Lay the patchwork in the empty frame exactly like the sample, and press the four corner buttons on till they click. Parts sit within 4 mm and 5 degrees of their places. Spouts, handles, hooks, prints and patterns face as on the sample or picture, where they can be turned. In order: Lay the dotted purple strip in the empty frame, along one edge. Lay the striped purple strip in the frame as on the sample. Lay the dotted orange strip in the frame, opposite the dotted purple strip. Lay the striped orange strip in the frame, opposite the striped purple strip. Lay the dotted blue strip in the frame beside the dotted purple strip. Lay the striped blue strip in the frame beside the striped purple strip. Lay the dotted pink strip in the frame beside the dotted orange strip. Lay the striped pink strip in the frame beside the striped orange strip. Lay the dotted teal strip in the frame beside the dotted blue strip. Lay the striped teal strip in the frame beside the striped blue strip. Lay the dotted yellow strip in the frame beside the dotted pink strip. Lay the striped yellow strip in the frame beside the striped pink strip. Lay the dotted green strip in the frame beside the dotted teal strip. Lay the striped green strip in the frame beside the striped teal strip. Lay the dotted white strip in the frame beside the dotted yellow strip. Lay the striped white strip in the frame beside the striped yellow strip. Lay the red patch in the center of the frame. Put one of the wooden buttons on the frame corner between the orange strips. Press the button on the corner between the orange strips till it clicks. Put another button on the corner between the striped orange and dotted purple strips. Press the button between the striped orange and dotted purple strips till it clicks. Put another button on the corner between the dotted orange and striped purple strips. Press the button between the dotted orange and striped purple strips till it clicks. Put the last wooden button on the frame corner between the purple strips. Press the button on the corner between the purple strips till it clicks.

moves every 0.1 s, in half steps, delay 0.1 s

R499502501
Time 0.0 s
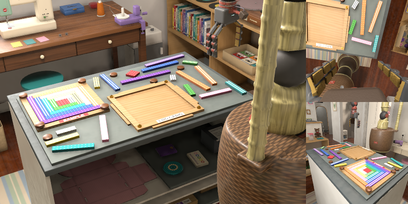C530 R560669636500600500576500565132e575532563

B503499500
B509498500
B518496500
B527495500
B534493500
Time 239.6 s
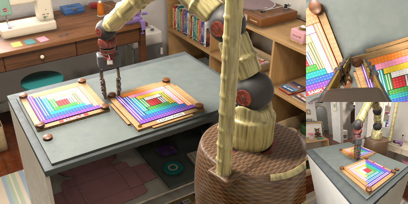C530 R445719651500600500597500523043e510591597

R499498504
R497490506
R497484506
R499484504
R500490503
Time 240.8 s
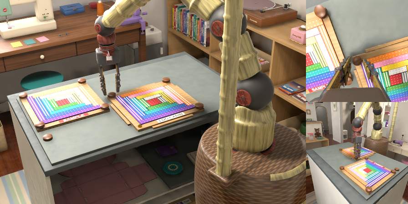C530 R444715651500600500597500523043e511589597

hold
R500502503500500500462
hold
hold
hold
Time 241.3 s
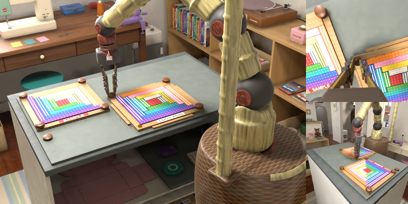C530 R444715651500600500597500523013e511589597

hold
R500506503
R500512503
R501518501
R501524501
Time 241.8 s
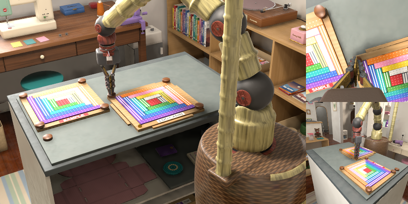C530 R444716651500600500597500523000e511590597

R501526501
R501536501
R501544504
R503552503499500499500
R501556501
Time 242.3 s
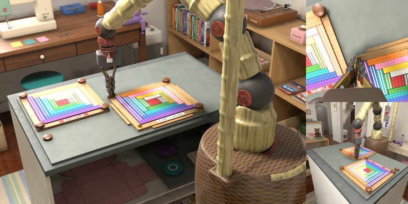C530 R444717651499600500597501523000e510591598

hold
hold
R503564503
R503570503
R503572503
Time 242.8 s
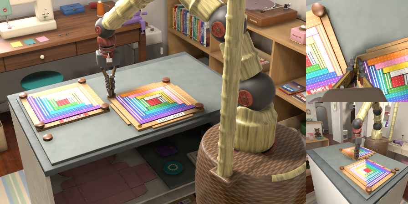C530 R444717651500600499597500523000e509592598

R497506503500500500500
hold
hold
R504506499
hold
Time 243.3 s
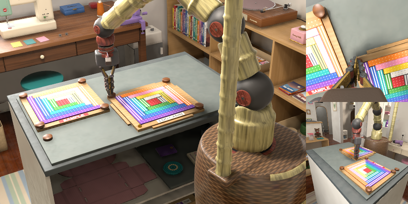C530 R443717652500600499597500523000e510591598

R504506499500500500540
R507500499500500500540
R509496497500500500540
R506496500500500500540
R503500500500500500540
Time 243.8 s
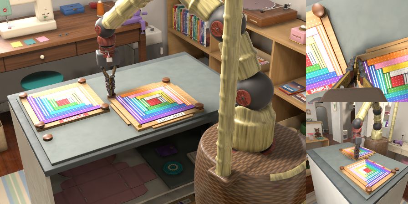C530 R444717651500600499597500523000e511590597

R501504501500500500540
R500504503500500500540
R500504503500500500540
R500504503500500500540
R500502503500500500535
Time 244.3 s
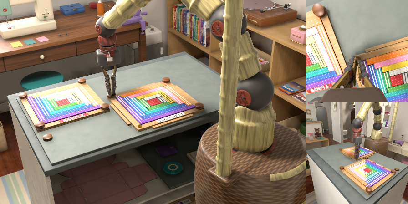C530 R445716651500600500597500523008e511590597

hold
hold
hold
R500512503
R500518503
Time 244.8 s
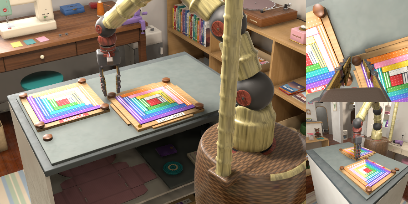C530 R445716651500600500597500523043e511589597

R500522503
R500516503
R500512503
hold
hold
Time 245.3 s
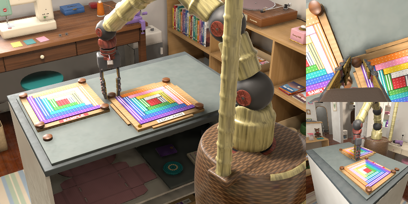C530 R445720651500600500597500523043e510591598

hold
R501502501500500500487
hold
hold
hold
hold
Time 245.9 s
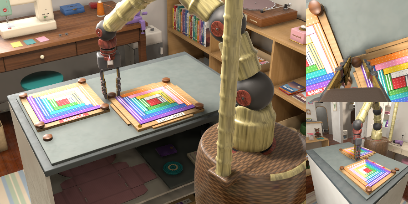C530 R445719651500600500597500523038e510591597

R500504503
hold
R500504503500500500495
R500502503
R500498503
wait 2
R500498503
hold
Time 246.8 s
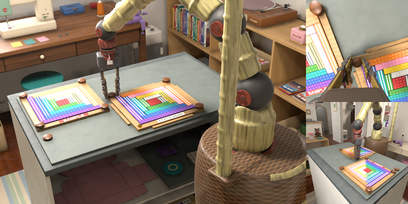C530 R445719651500600500597500523034e510591597

hold
hold
R500504503499500499512
R500506503
R500506503
hold
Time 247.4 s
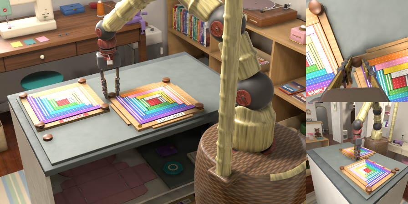C530 R445719651500600500597500523034e510591598

hold
R501500501
R499482499
R493464493
R482464478
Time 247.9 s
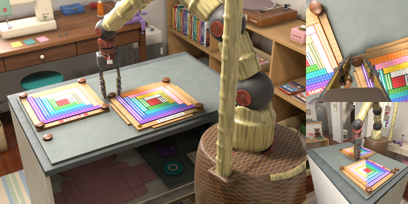C530 R445718651500600500597500523046e510590597

R470476460
R456490443
R445498431
R439504422
R437502417499500501500
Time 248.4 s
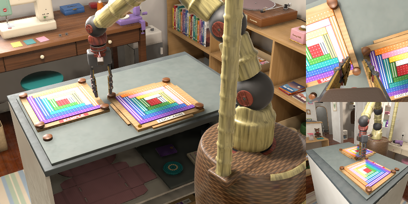C530 R436712639501600500597499523046e508588590

R437502417
R437502417
R435504418
R437504417
R437504417
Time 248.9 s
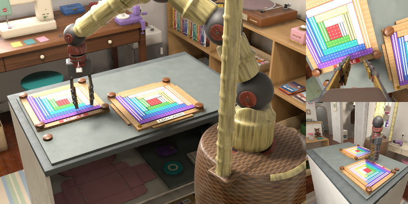C530 R419711616500600500597500523046e500590580

R437502417
R437504417
R435502418
R439506422
R446514430
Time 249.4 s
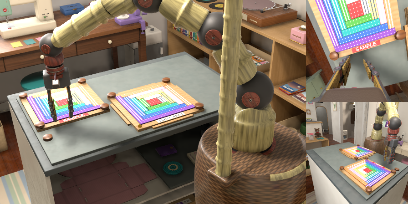C530 R402712594501600500597499523046e491594570

R457524444
R467528460
R481530477
R490526490
R497518497
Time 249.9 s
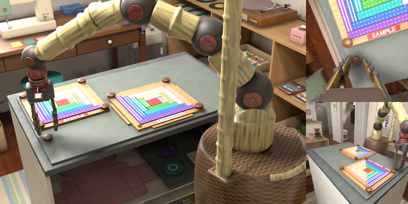C530 R392717580501600500597499523046e483601564

hold
hold
hold
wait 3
R499514504
R499524504
